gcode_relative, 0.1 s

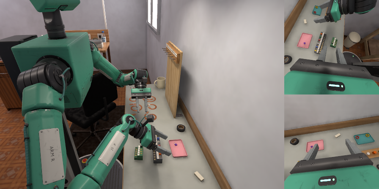R 507 -255 163, 84 -11 -54, -7 -99 10, 94. L 416 -41 209, 0 -73 -69, -100 -2 2, 32. Camera 369 -756 718, 6 87 -50, 100 -8 -2

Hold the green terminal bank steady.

T1 G91 G1 X-15.9 Y10.9 Z-12.4 A0.3 B0.0 C-0.2 S91.0
T2 G91 G1 X-1.5 Y-5.8 Z-9.5 A0.7 B0.1 C-0.8 S32.0
